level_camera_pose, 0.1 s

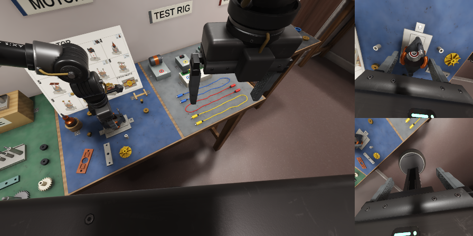R 90 219 186, 0 100 0, 100 0 7, 110. L -282 554 338, 0 100 0, 47 0 -88, 76. Base. Camera 622, 0 85 53, 100 0 0
R523555297500600500600500507110 L429639334500600500547500412076 B500500500

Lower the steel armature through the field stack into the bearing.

R523555296 L429629334500600500547500412076
